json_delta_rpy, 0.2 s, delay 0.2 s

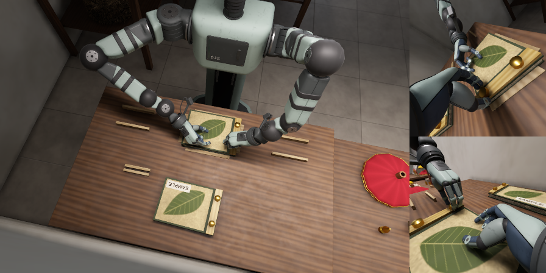R 370 -13 31, -27 73 -62, 93 36 1, 24, tips 15 13 104, 14 63 105, 5 37 61, -9 34 54. L 381 97 45, 1 -3 -100, -9 100 -3, 29, tips 13 -18 104, 20 -60 105, 6 -60 105, -8 -34 54. Base. Camera 802 45 1020, -40 -6 -91, -21 98 2

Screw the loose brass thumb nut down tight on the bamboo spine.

{"right": {"grip": 0.31}, "left": {"grip": 0.19, "thumb": {"thumb_x": -0.2, "thumb_y": -2.2, "thumb_z": -0.1}, "index": {"index_x": -0.1, "index_y": 2.8, "index_z": 0.0}, "middle": {"middle_x": 0.0, "middle_y": 2.4, "middle_z": 0.0}}}
